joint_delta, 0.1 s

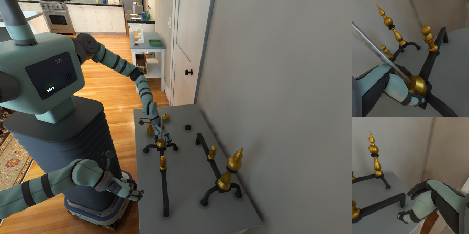R joints 27 55 -49 111 27 -58 130, 494 -199 949, 32 55 -77, 86 -50 0, 44, tips 13 11 105, 18 67 106, 3 68 106. L joints 39 41 -61 93 40 -52 75, 485 108 865, -1 -24 -97, -98 19 -3, 49, tips 15 -8 105, 18 -70 105, 3 -70 105. Torso joints 360. Base. Camera 678 -449 1552, -17 75 -64, 96 27 6

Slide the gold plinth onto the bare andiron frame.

R500500500500500500500501t500500500i500500500 L498495499499490492504485t499477496i498514498m501506498 B500500500
